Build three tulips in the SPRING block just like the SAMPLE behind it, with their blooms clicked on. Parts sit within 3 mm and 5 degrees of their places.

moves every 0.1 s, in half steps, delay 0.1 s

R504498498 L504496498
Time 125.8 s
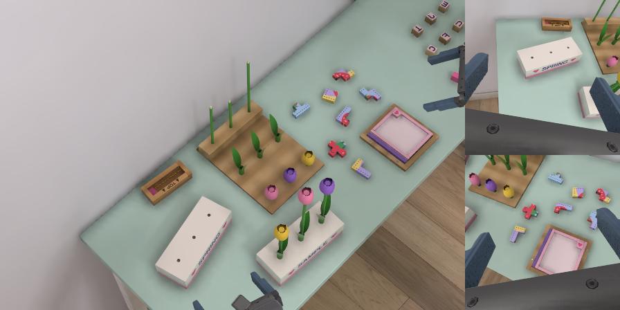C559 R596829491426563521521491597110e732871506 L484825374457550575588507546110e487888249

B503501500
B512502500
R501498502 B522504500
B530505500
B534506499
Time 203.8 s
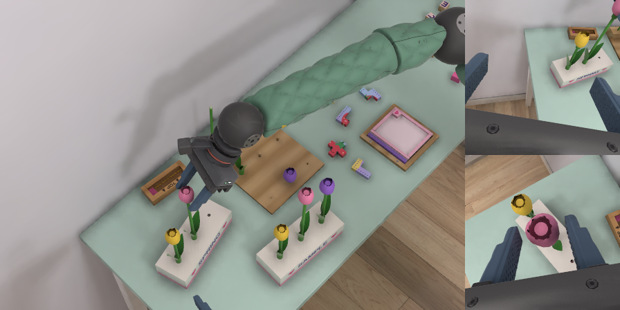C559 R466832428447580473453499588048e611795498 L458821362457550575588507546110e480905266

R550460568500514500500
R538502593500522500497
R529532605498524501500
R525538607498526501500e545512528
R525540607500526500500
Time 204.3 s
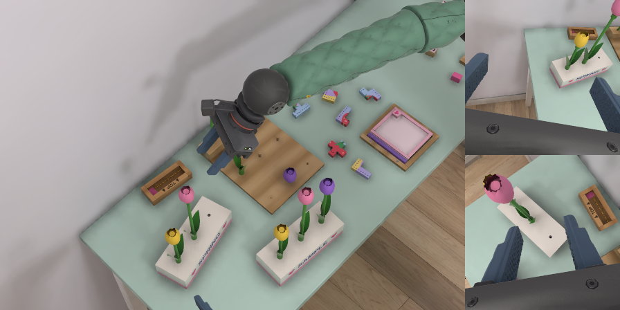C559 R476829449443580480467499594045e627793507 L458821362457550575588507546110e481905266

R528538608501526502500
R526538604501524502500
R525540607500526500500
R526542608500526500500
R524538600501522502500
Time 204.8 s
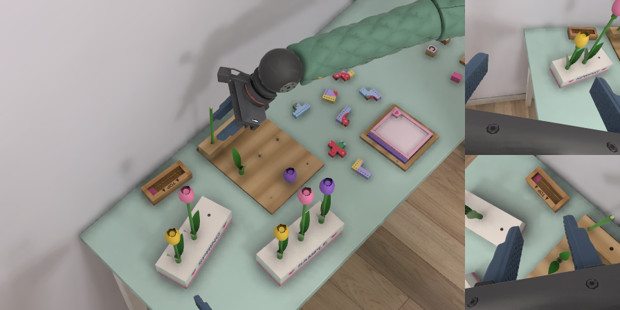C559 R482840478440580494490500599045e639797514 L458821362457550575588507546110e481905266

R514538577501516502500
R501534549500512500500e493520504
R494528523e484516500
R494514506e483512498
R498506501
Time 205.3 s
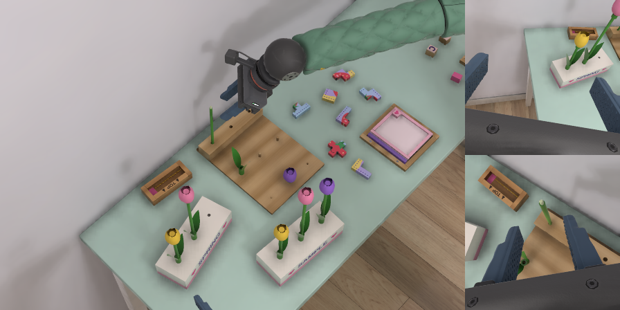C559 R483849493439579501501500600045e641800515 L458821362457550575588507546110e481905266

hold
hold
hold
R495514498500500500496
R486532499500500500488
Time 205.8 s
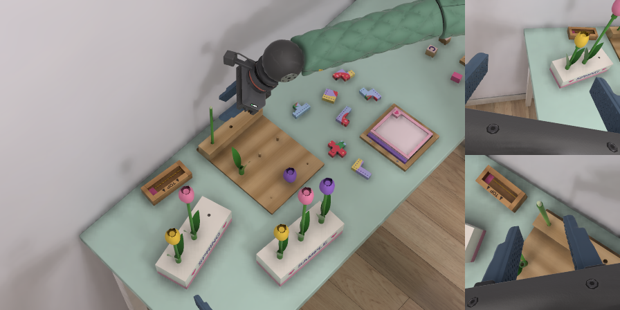C559 R483850493439579501501499600045e641800515 L458821362457550575588507546110e481905266

R477548499
R473552501501500502496
R475546500
R481534499
R488518499
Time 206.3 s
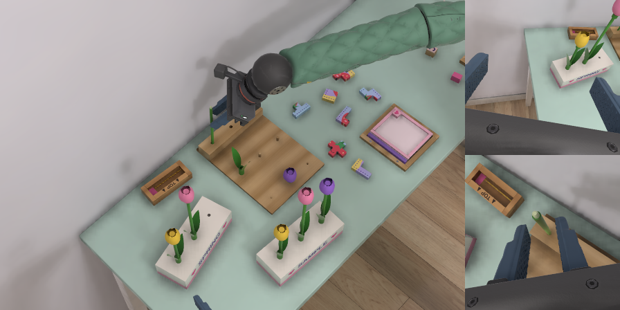C559 R476863493439579501501499600028e634807515 L458821362457550575588507546110e481905266

R495512498
R497504499
hold
hold
R504496498500500500472
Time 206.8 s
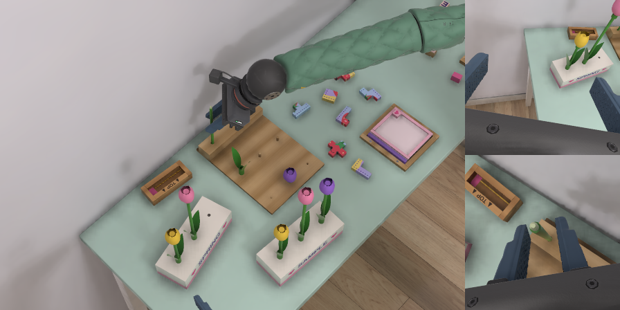C559 R474866493439579501501499600028e632809515 L458821362457550575588507546110e481905266

hold
hold
hold
hold
hold
R503478501
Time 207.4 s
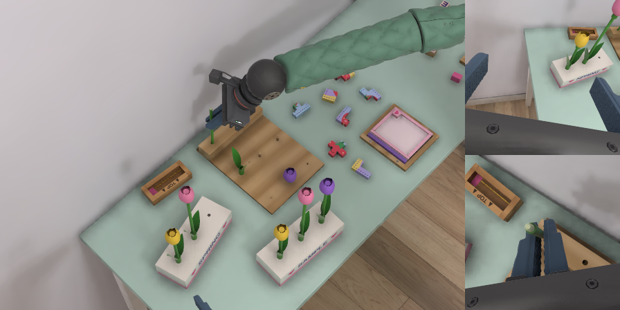C559 R474866493439579501501499600006e632808515 L458821362457550575588507546110e481905266

R504456500
R504436495e493476490
R504432482500498500500
R500444450500494500500
R498462415499488498500
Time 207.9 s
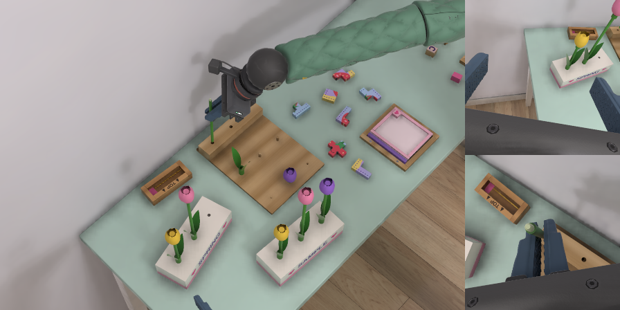C559 R475853490439579501500499600006e633803513 L458821362457550575588507546110e481905266

R496478391499484498500
R498484386500484500500
R497488388500484500500e458490477
R497488384500484500500
R497488384499484498500
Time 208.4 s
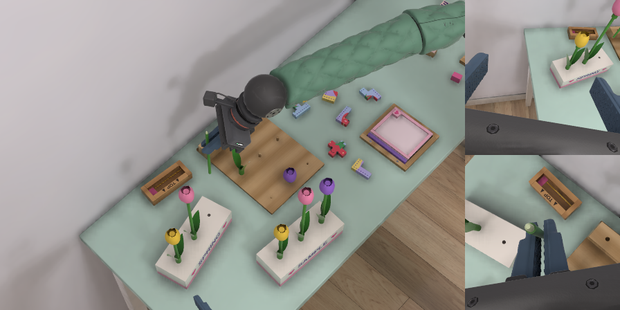C559 R473849460440580492485499599006e625797507 L458821362457550575588507546110e481905266

R498492390499486498500
R500504419500490500500
R501518447500494500500
R501522477
R502516492500498500500
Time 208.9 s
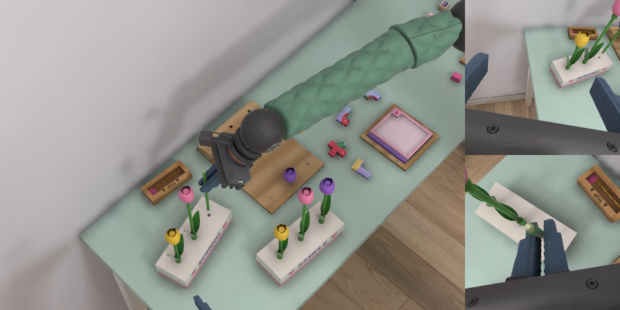C559 R472852441442580487477500597006e618797503 L458821362457550575588507546110e481905266

R504506498
hold
hold
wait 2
R503500501
R504504500
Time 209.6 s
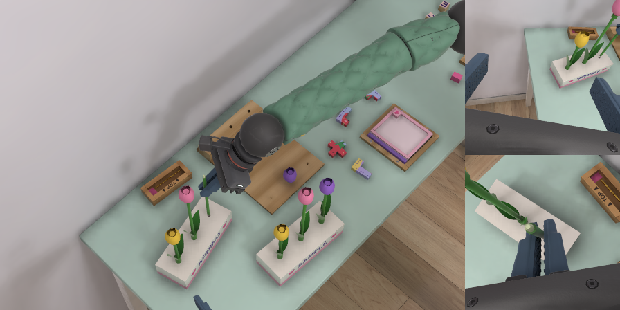C559 R472853441442580487477499597006e617797504 L458821362457550575588507546110e481905266

R504506500
R504508498
R502508499
R502508499
R503506501
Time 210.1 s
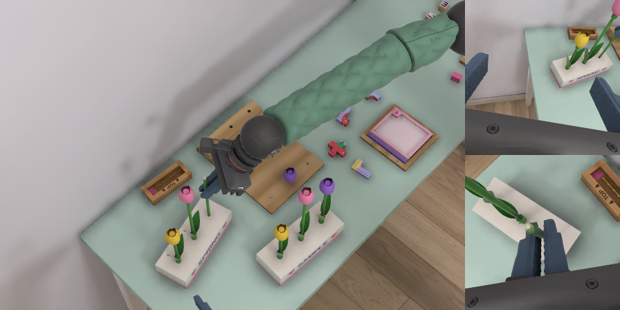C559 R472855441442580487477499597006e617799504 L458821362457550575588507546110e481905266

R504508498
R504508498
R504508498
R502506499
R503506501498500501500
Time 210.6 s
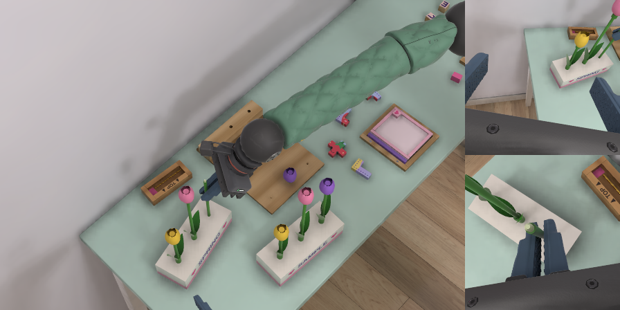C559 R472858441442580487477499597006e617800504 L458821362457550575588507546110e481905266

R503508501e492510498
R504508498e492510498
R504506498
R502506499
R502508499
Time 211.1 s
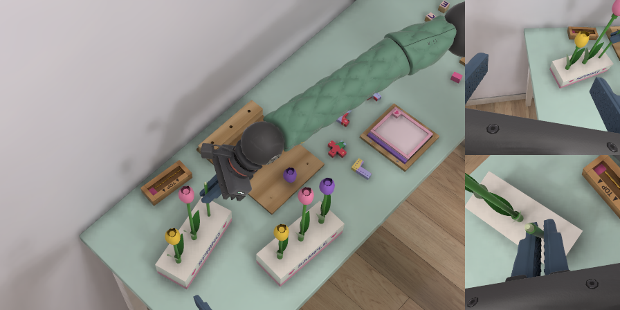C559 R472861441442580487477499597006e617801504 L458821362457550575588507546110e480905266

R502508499
R504506498
R504506498
R504504498
hold
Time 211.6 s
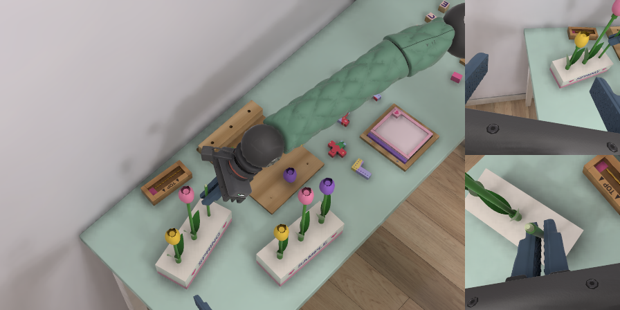C559 R472864441441580487477499597006e617802504 L458821362457550575588507546110e481905266

hold
hold
R502498499500500500526
hold
hold
hold
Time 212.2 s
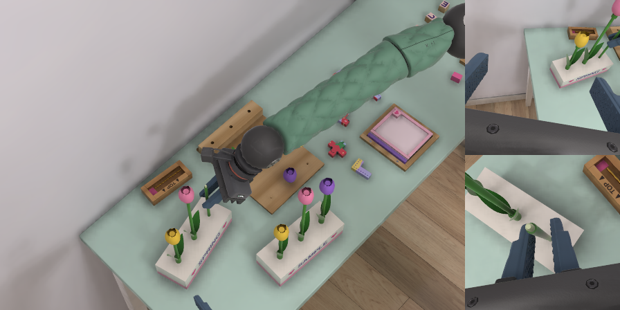C559 R472864441442580487477499597032e616802504 L458821362457550575588507546110e481905266

hold
hold
R510488502
R520474503
R534454509500502500500
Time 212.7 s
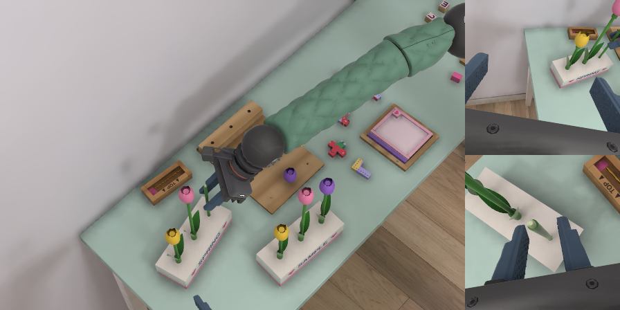C559 R473862441442580487477499597032e618801505 L458821362457550575588507546110e480905266

R550436512500506500500
R553442519500514500503
R543472525499526498500e527462499
R532496530498534496505e511464492
R525508530498536496500
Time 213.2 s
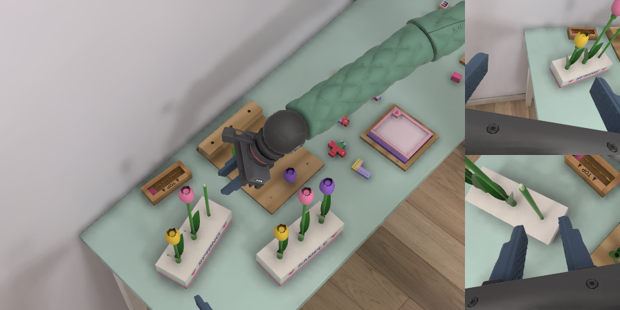C559 R484853447441581496493500600037e628790506 L458821362457550575588507546110e481905266

R525514530500538496500
R527514529501538497500
R527512529499536498504
R528512531499536498500
R528514531500538496500e491484487
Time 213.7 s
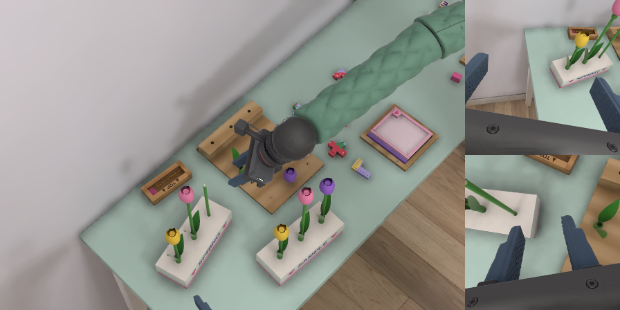C559 R489857454444582512523501597041e630785505 L458821362457550575588507546110e481905266

R528514531500538496500e487482484
R527514529501538497503
R529514530501538497500
R529516530498538496500
R529516530498536496500
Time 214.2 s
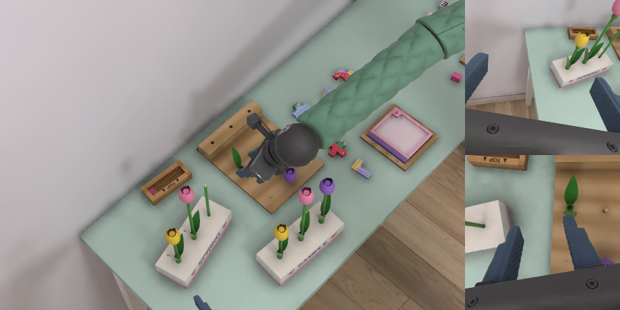C559 R496861462454584530555500584044e630780502 L458821362457550575588507546110e481905266

R522520529501530497500
R514524526501522497500e480508492
R504524520500514500500e479512495
R500518513500508500500
R498508505
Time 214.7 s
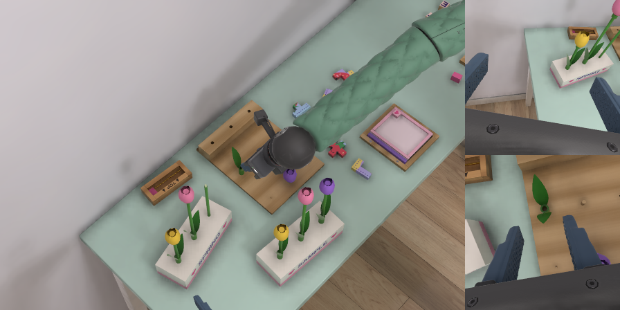C559 R499868469463584538571500570044e627780501 L458821362457550575588507546110e481905266

R501502502
hold
hold
hold
hold
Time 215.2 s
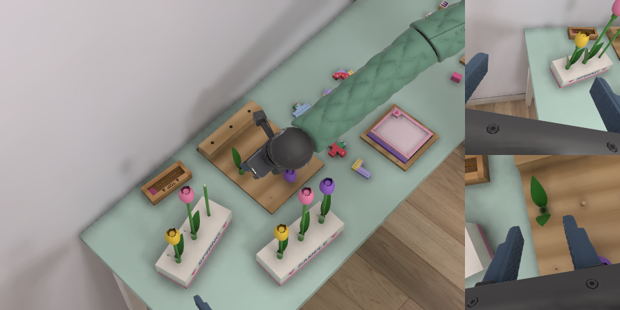C559 R499868469463584539572499570044e627781501 L458821362457550575588507546110e481905266

R495514507
R488532516500500500492
R478552523
R475558525500500500490
R476554524e467542502
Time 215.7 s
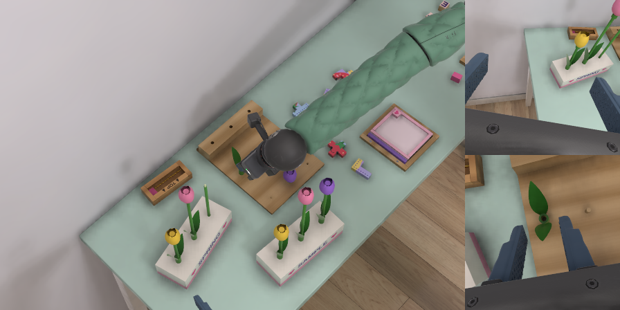C559 R494878473463585538572499570032e623788502 L458821362457550575588507546110e481905266

R484540520
R491524514
R496514505
R499504503
hold
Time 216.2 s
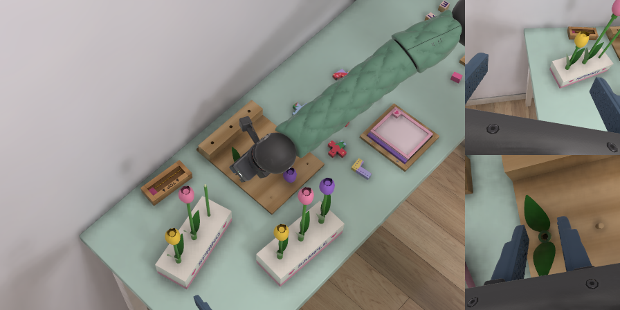C559 R491885477463585539572499570032e620792503 L458821362457550575588507546110e481905266

hold
R502498499500500500485
hold
hold
hold
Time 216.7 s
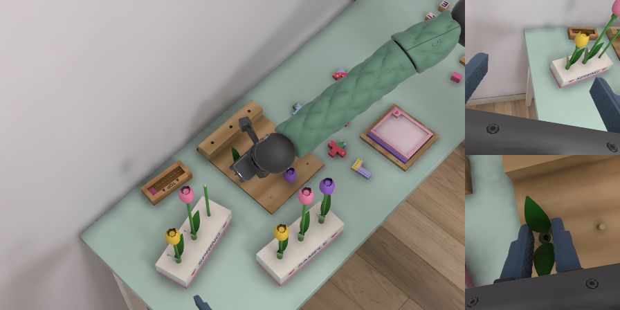C559 R491886477463585539572499570020e620792503 L458821362457550575588507546110e481905266

hold
R504496498501500502497
hold
R503496501500500500500
hold
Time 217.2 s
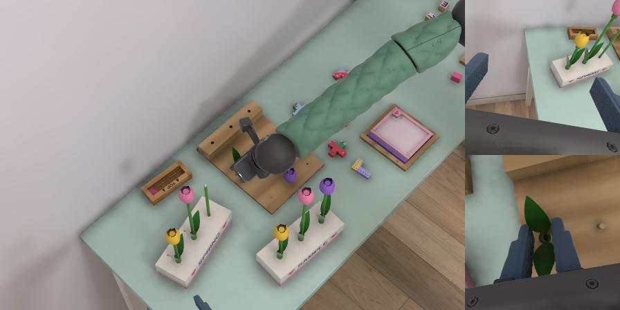C559 R491885476463584539572499570020e620792503 L458821362457550575588507546110e481905266

hold
hold
R504478498
R503458496500498500500
R499440494500490500500
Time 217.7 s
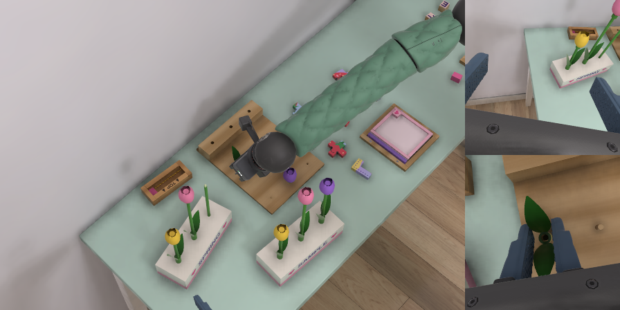C559 R491882476463585539571499570020e621791503 L458821362457550575588507546110e481905266

R497436490500480500500e513484500
R495442487501470502500e517488502
R493454483499464503500e518498508
R492464481498462501500
R492466481500462500500
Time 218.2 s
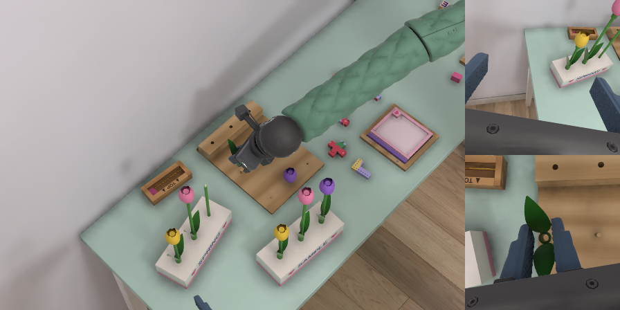C559 R490870473455584529554500584020e626787504 L458821362457550575588507546110e480905266

R493468479500462500500
R495470478500462500500
R495468478500462500500
R494468480500462500500
R493468479499462503500
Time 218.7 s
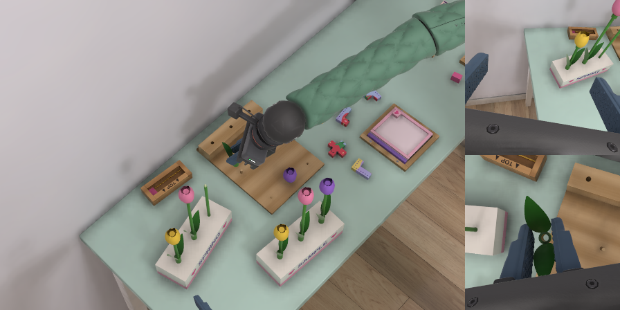C559 R487862468448585513522499598020e631789507 L458821362457550575588507546110e481905266

R494468480499462503500e498524510
R495466478500462500500
R495466478500462500500
R497470477500462500500
R497468481500462500500
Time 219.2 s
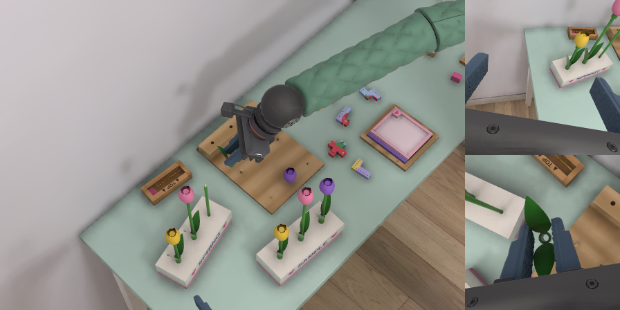C559 R485855463447584494488499599020e633793510 L458821362457550575588507546110e481905266

R498466479500462500500
R498466479498462501500
R498466479498462501500
R498468479501462502500
R497466477501462502500
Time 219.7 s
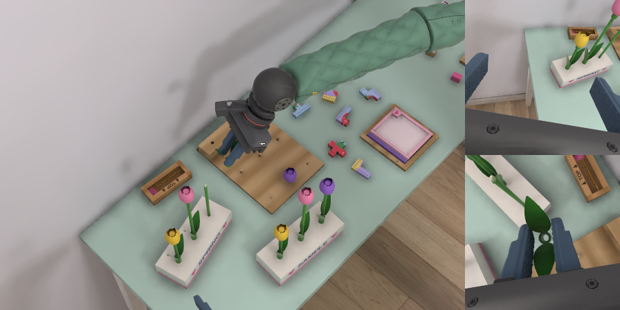C559 R484846457452584475452499588020e630803512 L458821362457550575588507546110e481905266

R498468479500462500500
R499466478500462500500
R499466478500462500500
R498466479500464500500
R499468480500464500500
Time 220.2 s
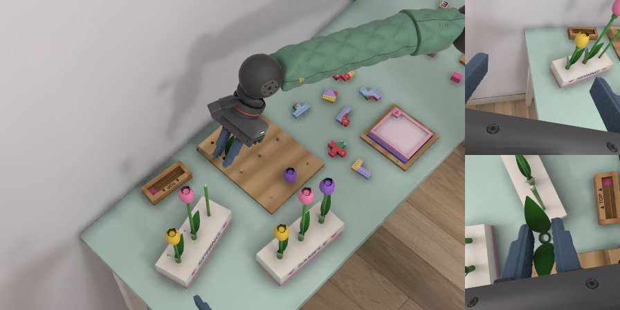C559 R482838451464584460425499566020e622809510 L458821362457550575588507546110e481905266

R500474484500470500500
R502482487500478500500
R502492490500486500500
Re484504491
R504498498501498502500
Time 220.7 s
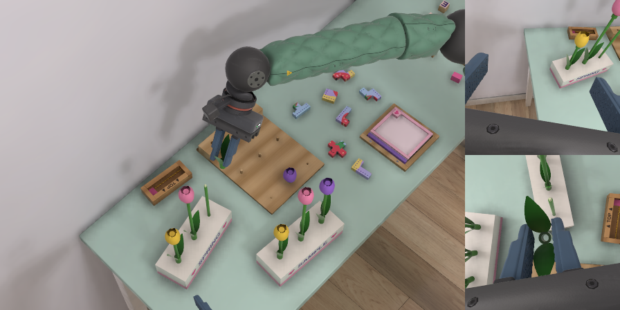C559 R482835448472584454415499552020e618810508 L458821362457550575588507546110e481905266

hold
hold
hold
hold
R489500488
R477502474
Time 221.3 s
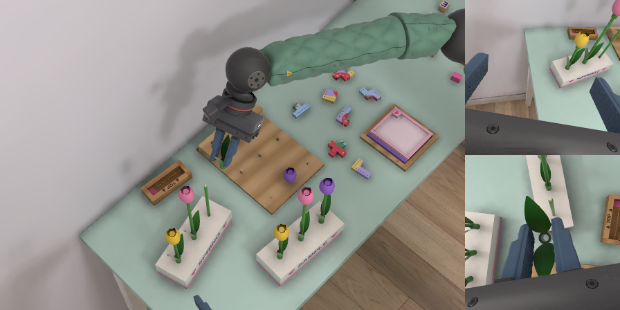C559 R482835448471584455414498552020e618810508 L458821362457550575588507546110e480905266

R466504462
R463504461500500500500
R470506469
R482510480
R495510491
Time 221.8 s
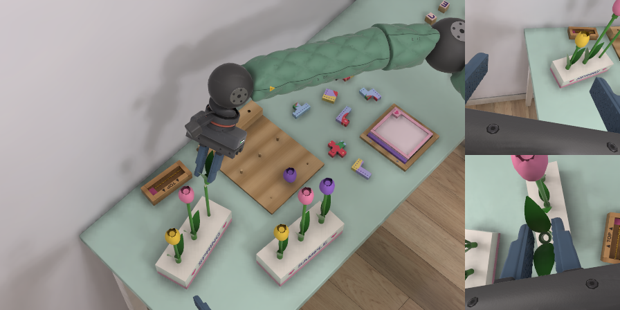C559 R473838440472584455414499552020e608811502 L458821362457550575588507546110e480905266

R501508497
R502504499
hold
hold
R504496500
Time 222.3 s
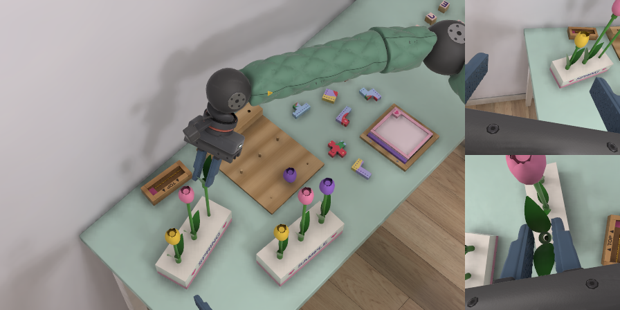C559 R472839439471584455414499552020e608812502 L458821362457550575588507546110e480905266

hold
hold
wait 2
R502498499
R502500499
R503502501
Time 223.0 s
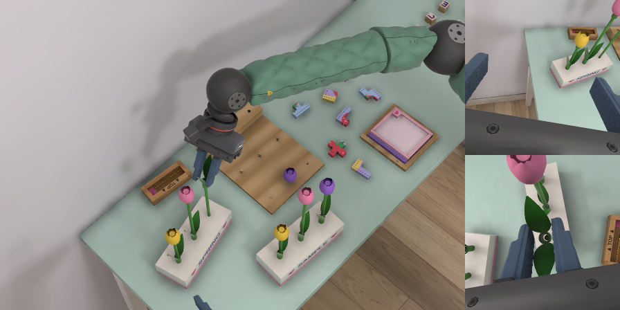C559 R472839439471584455414499552020e608812502 L458821362457550575588507546110e480905266

R504504500
R504504500
hold
hold
hold
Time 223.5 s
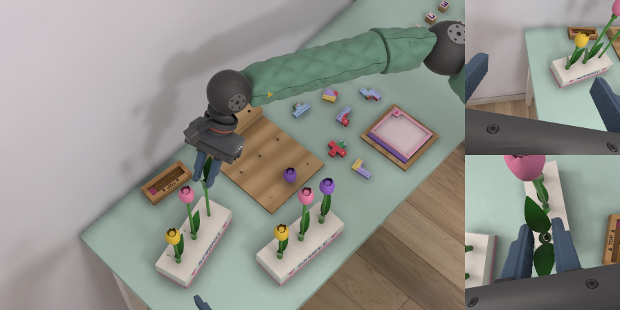C559 R472841439471584455414499552020e608813502 L458821362457550575588507546110e480905266

R504516498
R502538499
R502558499
R503566501e492536502
R504572498
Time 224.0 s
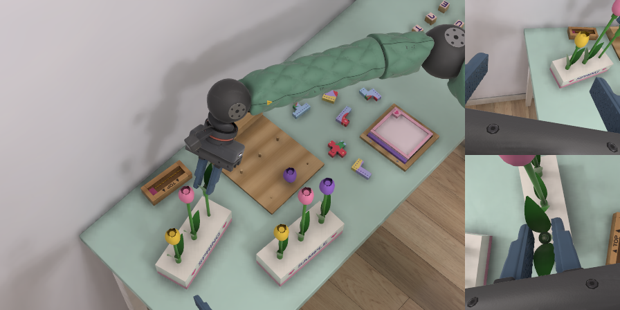C559 R472852440471584455414499552020e608818503 L458821362457550575588507546110e480905266

R504570498
R504574498
R503570501
R502556499
R502540499
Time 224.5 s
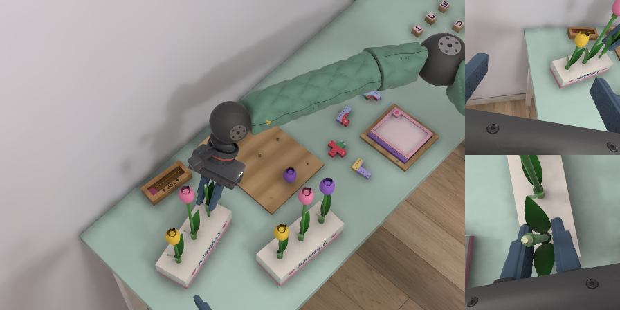C559 R472871439472584454414499552020e608828505 L458821362457550575588507546110e481905266

R504524498
R504516498
hold
R503500501
hold
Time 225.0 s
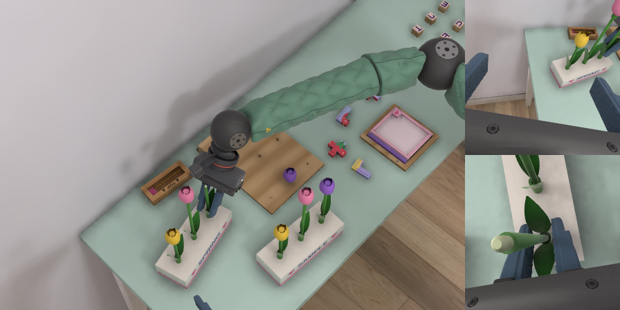C559 R472875439471584455414499552020e608830505 L458821362457550575588507546110e481905266

hold
hold
hold
R502496499500500500516
hold
hold
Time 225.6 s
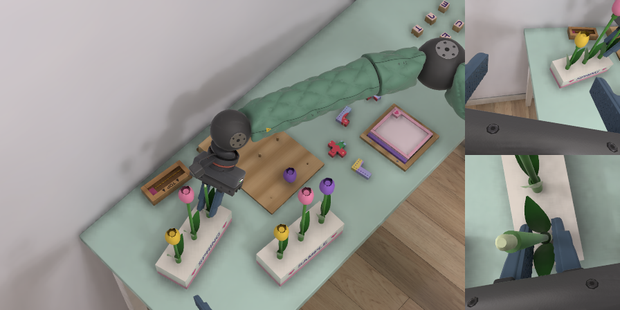C559 R472875439471584454414499552022e608830505 L458821362457550575588507546110e481905266

hold
R505492502
R510476510
R516456521
R524434532
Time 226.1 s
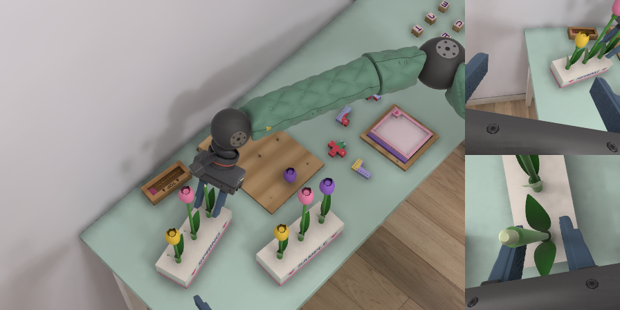C559 R473872441472584455414499552036e610828506 L458821362457550575588507546110e480905266

R533422541500504500503
R544422540500516500500e545456521
R553436531499530503500e560452527
R554456521499536503500e564458527
R555476518499538503504e560464523
